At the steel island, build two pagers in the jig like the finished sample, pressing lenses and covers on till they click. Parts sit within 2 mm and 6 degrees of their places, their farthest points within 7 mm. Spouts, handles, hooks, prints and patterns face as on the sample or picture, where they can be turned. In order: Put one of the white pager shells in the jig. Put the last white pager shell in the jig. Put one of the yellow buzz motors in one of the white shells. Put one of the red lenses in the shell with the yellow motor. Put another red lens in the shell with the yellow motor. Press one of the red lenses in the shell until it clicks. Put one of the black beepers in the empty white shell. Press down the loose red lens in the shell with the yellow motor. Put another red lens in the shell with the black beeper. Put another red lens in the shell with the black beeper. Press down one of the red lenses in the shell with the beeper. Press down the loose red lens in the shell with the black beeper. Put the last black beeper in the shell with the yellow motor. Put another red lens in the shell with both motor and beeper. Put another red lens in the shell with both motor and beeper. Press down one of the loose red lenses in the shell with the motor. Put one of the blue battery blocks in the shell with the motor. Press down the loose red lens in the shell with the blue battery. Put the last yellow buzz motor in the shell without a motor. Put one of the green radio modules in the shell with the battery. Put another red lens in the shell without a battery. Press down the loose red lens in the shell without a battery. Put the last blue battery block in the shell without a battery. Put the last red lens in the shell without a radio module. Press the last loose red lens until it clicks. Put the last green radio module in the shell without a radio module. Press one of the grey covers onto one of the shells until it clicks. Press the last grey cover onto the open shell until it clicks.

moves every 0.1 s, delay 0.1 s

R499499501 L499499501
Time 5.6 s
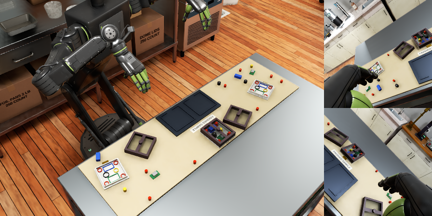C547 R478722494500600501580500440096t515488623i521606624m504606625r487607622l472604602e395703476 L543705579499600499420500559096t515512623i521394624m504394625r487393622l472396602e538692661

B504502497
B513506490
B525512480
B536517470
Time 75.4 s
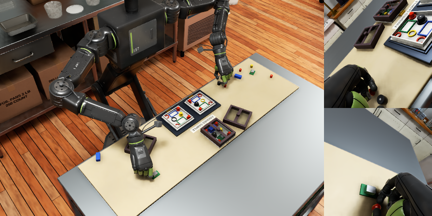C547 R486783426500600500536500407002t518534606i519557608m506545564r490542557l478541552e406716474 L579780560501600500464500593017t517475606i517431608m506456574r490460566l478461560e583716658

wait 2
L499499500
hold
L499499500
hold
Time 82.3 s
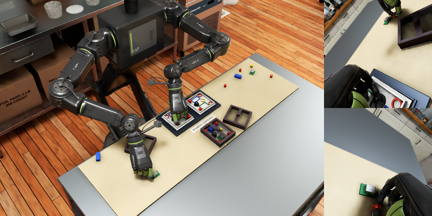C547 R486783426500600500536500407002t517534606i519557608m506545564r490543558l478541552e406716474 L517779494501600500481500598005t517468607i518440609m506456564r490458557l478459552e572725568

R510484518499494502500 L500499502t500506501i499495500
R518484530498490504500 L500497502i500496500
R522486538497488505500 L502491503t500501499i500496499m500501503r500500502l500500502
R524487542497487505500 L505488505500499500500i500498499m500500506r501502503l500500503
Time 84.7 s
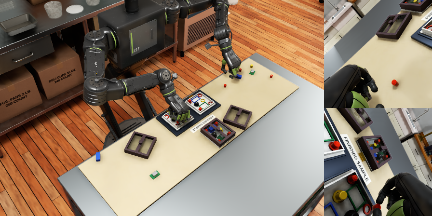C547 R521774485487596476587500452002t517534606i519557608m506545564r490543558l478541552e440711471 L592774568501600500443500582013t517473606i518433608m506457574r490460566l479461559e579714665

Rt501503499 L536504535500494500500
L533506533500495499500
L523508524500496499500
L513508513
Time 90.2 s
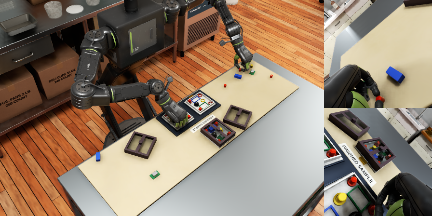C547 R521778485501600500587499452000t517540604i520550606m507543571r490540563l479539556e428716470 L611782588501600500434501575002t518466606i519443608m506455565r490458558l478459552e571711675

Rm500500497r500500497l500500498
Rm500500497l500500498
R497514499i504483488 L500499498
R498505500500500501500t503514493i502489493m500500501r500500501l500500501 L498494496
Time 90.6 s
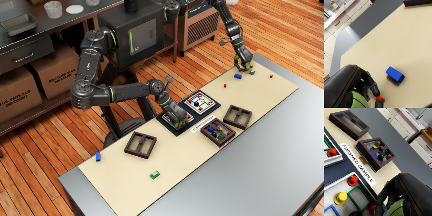C547 R521778485501600500588499452000t517540604i520550606m507544567r490540559l479540553e428717470 L611782588501600500434501575002t518466606i519443608m506455565r490458558l478459552e571711675

R498496500500500500500t502501499i500503499m500499504r500500502l501499504 L494488493
R496492499500502500500t501491503i498512502m500500507r500501505l500499503 L484484486501502499500
R494490498500504500500t500494502i498509502 L473483479502503498500
R489491497500507499500t499487501i497515502m500500502r500500504l500500502 L464487472502503498500
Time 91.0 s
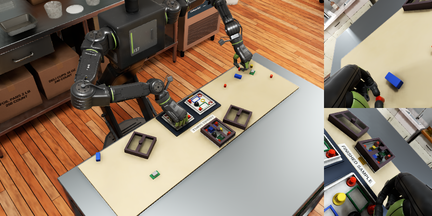C547 R521777485501600500587499451000t518539605i519554606m507543570r490540561l479539556e427716470 L609778585501600501435500576002t518466606i519443608m506455565r490458558l478459552e571711675

R484493494499511499500t499490500m499500502r500500502 L459492467502504498500
R480495492500516500500i499508500r500500502 L457494465502504497500
R478496490500518500500l500500502 L458495465502504497500e526507461
R476497490500519500500 L458496465502504498500e525506452
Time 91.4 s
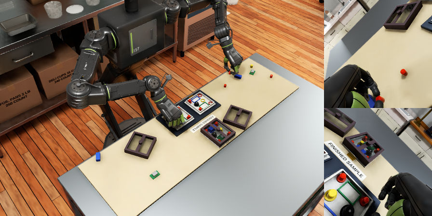C547 R515774482501600500577499437014t517526606i517568608m506543574r490540565l478539558e423715470 L592774571505600504439500579002t518466606i519443608m506455565r490458558l478459552e579714665

R476498490500519501500 L458495465502504497500e524507445
R476498490500519501500 L457496465502504497500e522507441
R476498490500519500500 L458495465502504497500e517506435
R477498490500519500500 L458495466502504498500e510507432
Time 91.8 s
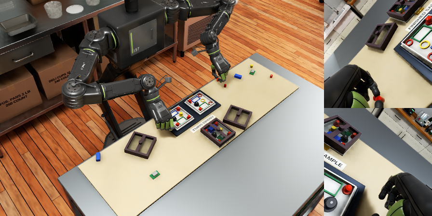C547 R504773478501600499556499417016t517525606i517569608m506543574r490541566l478539559e418715471 L574772554509599506444500583002t518466606i519443608m506455565r490458558l478459552e590717641

R476499490500519501500 L458496465502505498500e503504429
R476499490500519501500 L458497465502505497500
R477499490500519500500 L458497465501504497500
R477500491500519500500 L457497465501504497500
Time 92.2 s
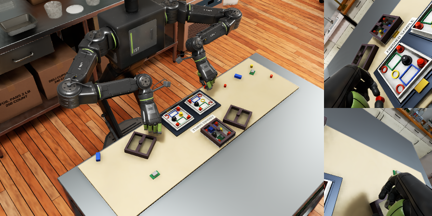C547 R496773473500600499533499406016t517525606i517569608m506543574r490541566l478539559e414715471 L558771540513599508449499586002t517466606i519443608m506455565r490458558l478459552e592719610

R477500491500519500500 L458497465501504497500e477502436
R477499491500519501500 L458498465501504497500e474498441
R477499491500519501500 L458498465501505497500e470498446
R478500491500519500500 L458499465501505497500e465500450
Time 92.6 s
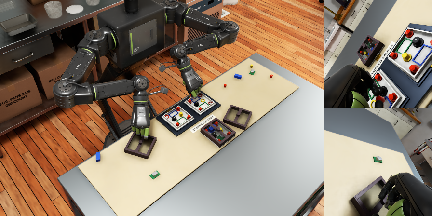C547 R485773469500600499504499400016t517525606i517569608m506543574r490541566l478539559e411715472 L539770524517598509454500589002t518466606i519443608m506455565r490458558l478459552e582720582

R478500491500519500500 L458499465501504497500e463500455
R478500491500518501500 L458501466501504498500e459500459
R478500491500518501500 L460502468500504498500
R478500491500519500500 L470505475500503498500
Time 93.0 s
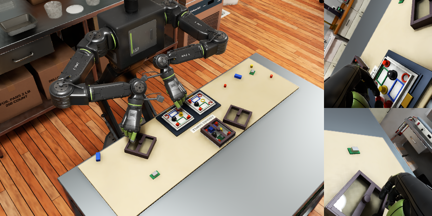C547 R475773464500600500475500403016t517525606i517569608m506543574r490541566l478539559e407716473 L521770508522597511460499592002t518466606i519443608m506455565r490458558l478459552e566720561

R478500491500519500500 L481507485500502499500
R478500491499519500500 L492504494
R479501492500519500500 L499501500499501500500
R478501492500519500500
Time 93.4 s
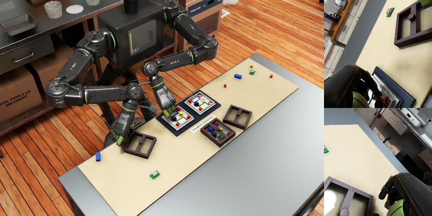C547 R464774458500600500445500416016t517525606i517569608m506543574r490541566l478539559e403716475 L509773498525596511464499593002t518466606i519443608m506455565r490458558l478459552e556721554

R477501491500519501500
R477501490500519501500
R478502490500519500500
R478502491500519500500
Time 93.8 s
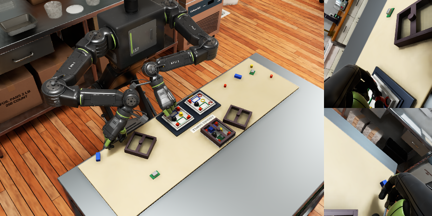C547 R455775455499600500426499433016t517525606i517569608m506543574r490541566l478539559e399717476 L509773498525596510464499593002t518466606i519443608m506455565r490458558l478459552e556721554

R478502492500519500500
R478503492500519500500
R478503491500518500500
R479504491500518500500
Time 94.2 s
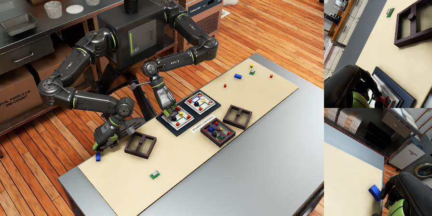C547 R445777450499600500410500457016t517525606i517569608m506543574r490541566l478539559e396717478 L509773498525596510464499593002t518466606i519443608m506455565r490458558l478459552e556721554

R481505492500516500500
R486506495499512500500e498499501
R492506498499507500500e500498500
R497504500500503500500
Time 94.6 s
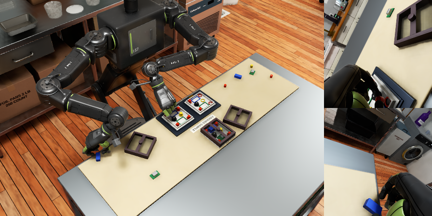C547 R436780445500600500401500484016t517525606i517569608m506543574r490541566l478539559e393717479 L509773498525596510464499593002t518466606i519443608m506455565r490458558l478459552e556721554

hold
hold
hold
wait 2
R502498502 L501499502
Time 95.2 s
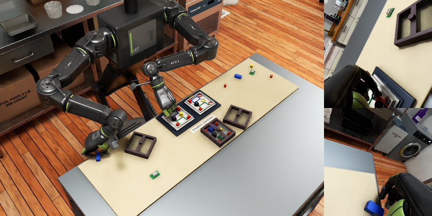C547 R435781445500600500401500486016t517525606i517569608m506543574r490541566l478539559e393717479 L509773498525596510464499593002t518466606i519443608m506455565r490458558l478459552e556721554

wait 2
L500499502
hold
L500500502
R500502501 L500505502
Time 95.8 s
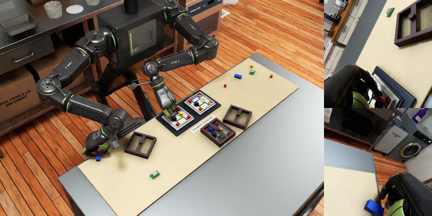C547 R435781445500600500401500486016t517525606i517569608m506543574r490541566l478539559e394717479 L509773498525596510464499593002t518466606i519443608m506455565r490458558l478459552e556721554

R501506501t501505500i501495500 L500510501
R501506501 L500509501
Ri501495500 L500505501499500501500e501509502
Rt500502500i500495500 L500502502497500507500
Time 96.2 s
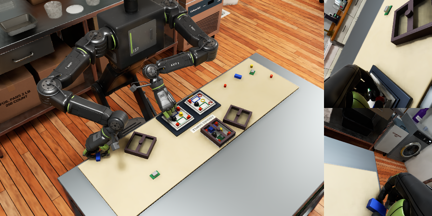C547 R435783445499600500401500486011t518528606i518566608m506543574r490541566l478539559e394718479 L509777498525596510464499593002t518466606i519443608m506455565r490458558l478459552e556723554

Ri500495500 L501500502495500514500
Rt500501500i500495500 L502499502494500517500t501498499i500503499r500499500
Rt500503500i501494500 L502500503494500515500m500501501r500500501l501500501
R500499501t500500499i500498499 L501500503496500509500m500501502r500500502
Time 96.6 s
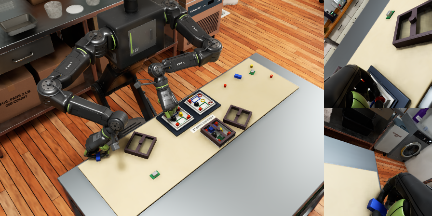C547 R435783445500600500401500486007t518530607i518561608m506543574r490541566l478539559e394718479 L509777498512599505464499593002t517466606i519443608m506455565r490458558l478459552e563728560

Rt500503498i501497497m500501498r500500498l501500498 Ll500501502
Rm501500497r500500497 L500500501m500500502r500500502
Rt501505498i501496498l501501497 Lt500498499r500500501
Rt500503499m500500497r500500497 Li501504498l501500500
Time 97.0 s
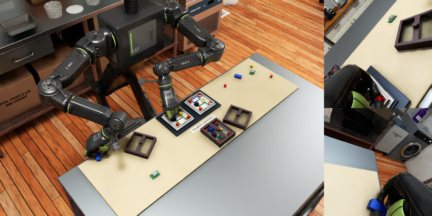C547 R435784445500600500401500486005t518531606i518560608m506544572r490541564l479539558e394718479 L509777498501600500464500593002t518466606i519443608m506456567r490458560l478460554e566731564

Ri501494498m500500497r500500497l501500498 Lm500500499r500500499
Rm500500497l500500498 Li501503498m500500499
Rm500500497r500500497l500500498 L500500501t500499500i500501500l499500500
Lt500501500i499499500m500500501r500500501
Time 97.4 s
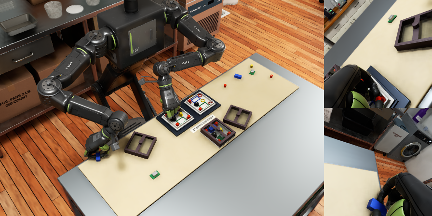C547 R435783445500600500401500486005t518532606i519560608m506543569r490540561l479540555e394718479 L509777498501600500464500593002t518466606i519443608m506456567r490459560l479460554e566731564

Rm500500497r500501498l500501498 L499501501t500504501i499497500
Lt500505501i499495500
L500497501t500504500
Rm500501499r499501499l500501499 L500494501t500502500
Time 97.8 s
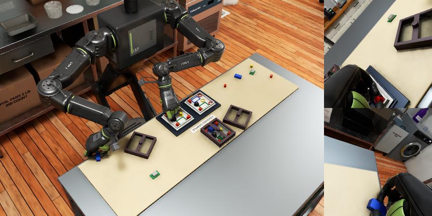C547 R435783445500600500401500486005t518532606i519560608m506543566r490541559l479540553e394718479 L509778498501600501464500593004t518468607i518442608m506456568r490459560l477460554e565731563

L501492501t500499499i500497500m500500501r500500501l501500501
L502492502500500501500t500495500i501505500m500500507r500501506l502501505
hold
L501499501t500496500r500501504
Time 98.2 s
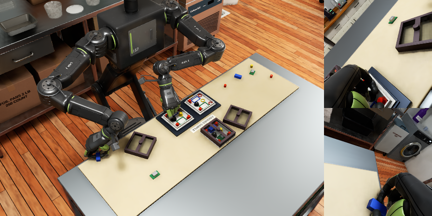C547 R435783445500600500401500486005t518532606i519560608m506544564r490542558l478541552e394718479 L509776498500600501464499593007t518469606i518438608m506456570r490459562l478460556e566730564

Lt499497500i500506500l500500501
L500500501i500505500
Lt500498500i501505499
Lt500497500
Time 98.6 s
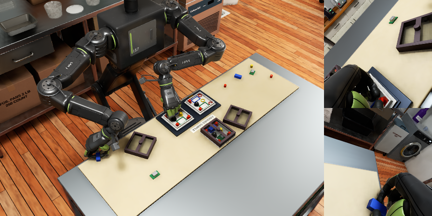C547 R435783445500600500401500486005t518532606i519560608m506544564r490542558l478541552e394718479 L510776498500600501464499593000t517465607i519446609m506456574r490460566l479461559e566730564

Lt500497500
L501500501t500496500i500501500
L501502501t500495500
L500504501t500495500
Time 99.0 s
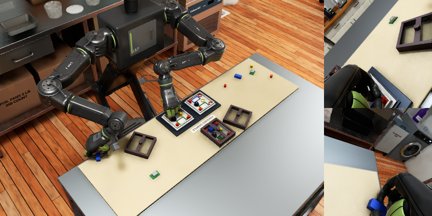C547 R435783445500600500401500486005t518532606i519560608m506544564r490542558l478541552e394718479 L510776498500600501464499593000t517462607i520448608m506456574r490460566l479461559e566730564

L500507502t500498499i500503499m500500498r500500499l500500499
L501510502t502491494i502510494m500500497r500500497l500499498
L501513502t503484489i503516488m500500497l501500497
L501515502t504480486i504519486m500500497r500500497l501499497
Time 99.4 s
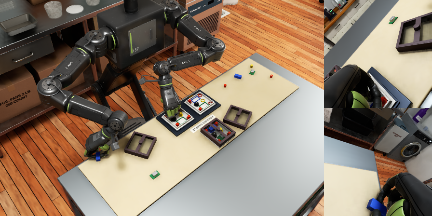C547 R435783445500600500401500486005t518532606i519560608m506544564r490542558l478541552e394718479 L510777498500600500464500593000t517460605i519449607m506456573r490460565l479461558e566731564

L501517502t504480488m500500497r500500497
L502517502i504518488m500500497r500500497l500500498
Lm500500497r500500497l500500498
Lm500500497r500500497l500500498
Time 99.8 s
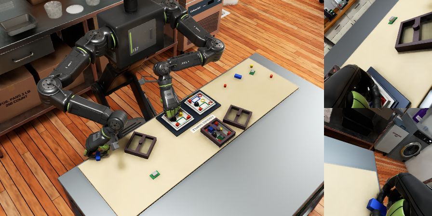C547 R435783445500600500401500486005t518532606i519560608m506544564r490542558l478541552e394718479 L509777498500600499464501593000t517460604i520450605m506456570r490460562l479460556e566732564

Lm500500497l500499498
R501499500 L502514502i504518489r500500498
R502495500500499500500 L501506502501500500500t503487493i502511493m500500501r500500501l500500501e500500500
R505490502500497500500 L501496502500500500500t502499500i500498500m500502504r500500502l501501504e501494499
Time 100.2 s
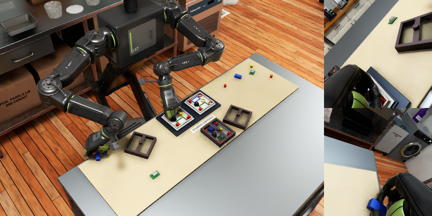C547 R435783445500600500401500486005t518532606i519560608m506544564r490542558l478541552e394718479 L509777498499600499464501593000t517460604i520450605m507456566r490460558l479459553e566732564

R511489507500492500500 L503492504t501509503i498488502m500501507r500500506l500501503
R516489514501488499500 L507489509499499500500t500507502i498490502m500500506
R520490518501484499500 L516490517499498500500t500513503i498487502r500500504l500500502
R523491520501482499500 L526492524500498500500m500500502
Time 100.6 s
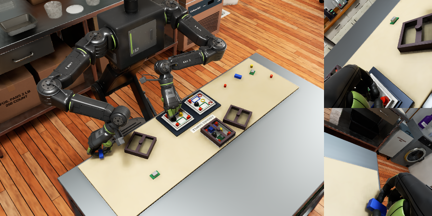C547 R440780447500600501403501475005t518532606i519560608m506544564r490542558l478541552e394717478 L511775499499600499464500593001t518465606i518441607m507457572r490460563l478460556e568729565

R525492520501481499500 L535494530500497500500t500506501m500500501r500500502
R525493518501481499500 L539496533500497500500t500502499l500500502e529494538
R524493518502481499500 L541497534501497500500
R524494519502482499500e510495495 L541497534501497500500
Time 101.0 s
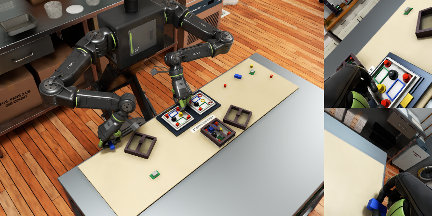C547 R450777456501600503414503449005t518532606i519560608m506544564r490542558l478541552e398717477 L525772511499600499460501592013t518473607i517434608m507457574r490460566l478460558e579728579

R524494519502482499500e512489494 L540498535500496500500
R524494519502481499500e515485493 L540498535500496500500
R524496519502481499500e515490494 L540499535501496500500
R524497518501481500500 L541499535501497499500
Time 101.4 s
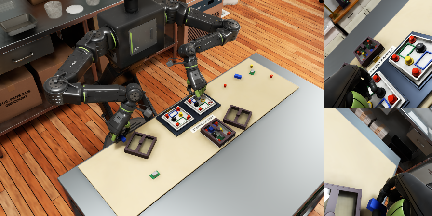C547 R461774464501600507432506427005t518532606i519560608m506544564r490542558l478541552e403713474 L543772526500600499455501589013t518473606i517434608m507457574r490460566l478461559e589726602

R524497518501481500500 L541499534500497500500
R525498519502481499500 L540500534500496500500
R525498518502482499500 L540500534500496500500
R524498518502482500500 L540501534500497500500
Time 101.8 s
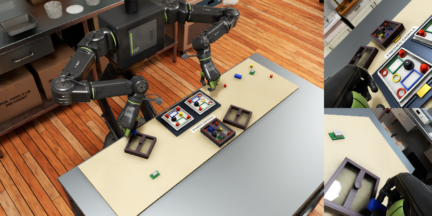C547 R472774472499600509456508410005t518532606i519560608m506544564r490542558l478541552e410712472 L562772541500600499450501587013t518473606i517434608m507457574r490460566l478460559e592723628

R524498518502481500500 L540501533501497500500
R524498518502481500500 L540500533501496500500
R524498518502481500500 L540501533500496500500
R524498518501482500500 L540501533500496500500
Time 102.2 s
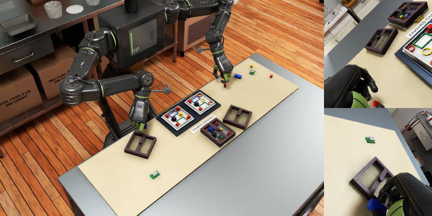C547 R483773480496599512483511402005t518532606i519560608m506544564r490542558l478541552e419711471 L580772556500600500446500584013t518473606i517434608m507457574r490460566l478460559e586718651

R524498518501482500500 L540501533500496499500
R524498518502481501500 L540502533500497499500
R524498518502481501500e522494500 L540502533500497500500
R524498518502481501500 L541502533500496500500
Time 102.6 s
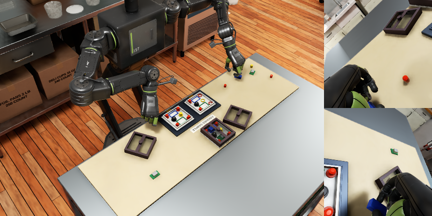C547 R494773488491599512512513402005t518532606i519560608m506544564r490542558l478541552e429711470 L598773571501600500441500581013t518473606i517434608m507457574r490460566l478460559e578713667

R523498518501481501500 L540504533500496500500
R523498518501482500500 L539504533500497500500
R523498518501482500500 L538504532500497499500
R523500518501482501500 L536506529500497499500
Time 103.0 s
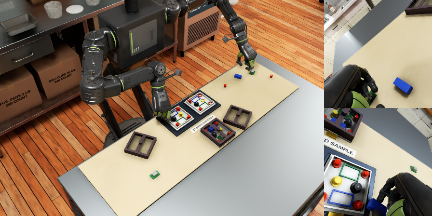C547 R505772496486598511539515409005t518532606i519560608m506544564r490542558l478541552e438709470 L616775586500600500437500578013t518473606i517434608m507457574r490460566l478460559e572710674

R521504516501483501500 L526508521500497499500
R518508513501486501500 L514507512
R510510508501491500500 L504504505
R504509504501495500500
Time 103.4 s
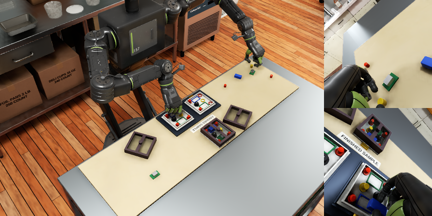C547 R515774503482598508560518422005t518532606i519560608m506544564r490542558l478541552e447710472 L629779596501600500434501575013t518473606i517434608m507457574r490460566l478460559e571709675

R500505502
R499501501
hold
hold
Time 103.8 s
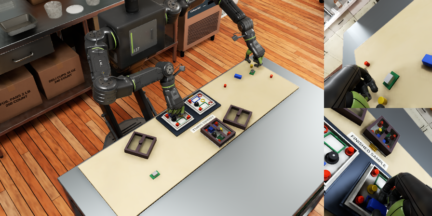C547 R516777504481598508564518425005t518532606i519560608m506544564r490542558l478541552e449711472 L629779596501600500434501575013t518473606i517434608m507457574r490460566l478460559e571709675

hold
hold
R498499499 L498498499
R497499498 L497498498
Rt501502499
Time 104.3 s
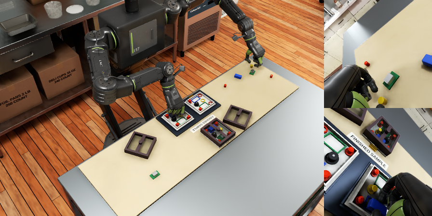C547 R516777504481598508564518425005t518532606i519560608m506544564r490542558l478541552e448711472 L629779596501600500434501575013t518473606i517434608m507457574r490460566l478460559e571709675

hold
hold
R499502500 L499500502
R499504500500499500500 L500501502
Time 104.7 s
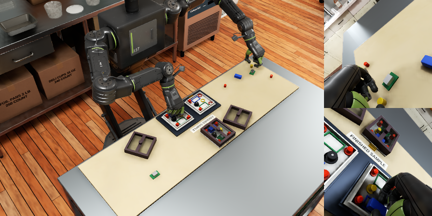C547 R516777504481598508564518425005t519532607i519560608m506544564r490542558l478541552e448711472 L628779596501600500434501575013t518473606i517434608m507457574r490460566l478460559e571709675

R500502501 L500504502
R501500502500500499500 L498507500t500495500i501505500
R500500501503500496500 L498505500500500500500
R499500499506500493500 L499502500i500505500
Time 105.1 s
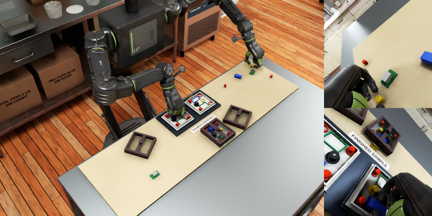C547 R516778504482598508564518425005t519532607i519560608m506544564r490542558l478541552e448712472 L629782596501600500434501575012t518473606i518434608m507457574r490460566l478460559e571710674

R498500497504501494500 Lt500498500i500505500
R499500497500501497500 Lt500498500i500505500
R499500499494500495500 Lt500498500i501505500
R498500502490500491500 Lt500499500i500501500
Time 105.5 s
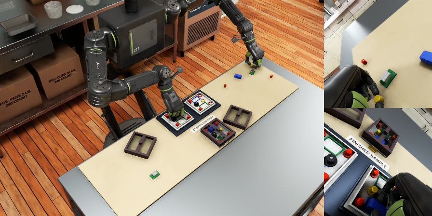C547 R517779503490599512565516426005t519531607i519560608m506544564r490542558l478541552e443714471 L629782596501600500434501575004t518468607i518441608m507457574r490460566l478460559e572710674

R498500501493500493500 Lt500499498i500502498r500500499
R498500500 Lt500498498i500503497m500500497r500500497l501500498
hold
Lt501497499i501504499m500500497r500500497l501500497
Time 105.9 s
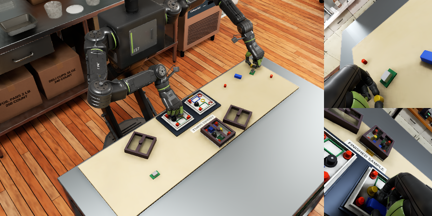C547 R517779503497600504566504425005t519531607i519560608m506544564r490542558l478541552e443715471 L629782596501600500434501575003t517467606i518442607m507457573r490460565l478461559e572710674

Lm500500497r500500497
Lm500500497r500500497l500500498
Ri500496498 L498497500m500500497r500500497l500500498
Rt500501499i500499499 L496493498
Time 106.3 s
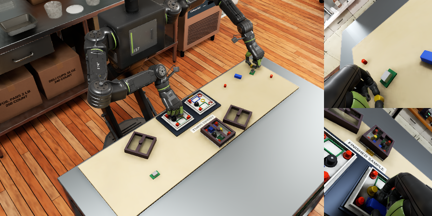C547 R517779503497600504566505425005t519531607i519560608m506544564r490542558l478541552e443715471 L629782596501600500434501575002t518466606i519442608m507457569r490460561l479460556e572710674

R498500500t500499500i500501500 L492488495i500505498m500500497r500499498l500499498
Rt500496500i500503500 L483486486501500499500
Rt500494500i500505500 L474487477502500498500
R499499500 L467488470502500497500m500499499r499499499l500499499
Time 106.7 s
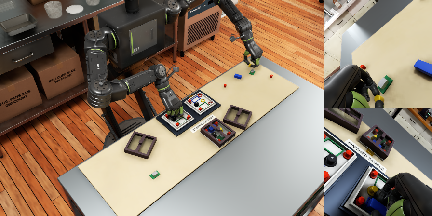C547 R517779503497600504566505425009t519529607i518562609m506544564r490542558l478541552e443715471 L624778592502600501434500575002t518466606i518442608m507457566r490460559l479459553e571709675

R499497500 L463490468502500497500
R498492498 L462491466502500498500
R497489494t499500500i499503499m500499504r500499503l500498502 L462492466503500498500t499498499r500499499
R493489483i499502499m500500506r500499504l500499503 L463493467503500498500
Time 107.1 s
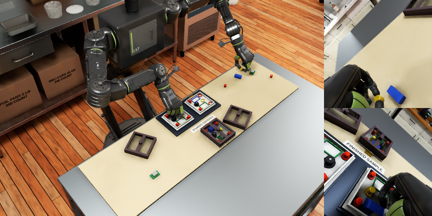C547 R516777502497600504566505425014t519525607i518566609m506544564r490542558l478541552e443714471 L608774577506600504434500575003t518466606i518442608m507456565r490459558l478459553e576712670

R490491469m500499507l500500504 L463494467502500497500
R487493458499500499500m500500506l500500503 L462494466502500497500
R485495451t499500500r500500502l500500503 L462495466503500498500e521512454
R484497448r500500502 L462496467503500498500e519512450
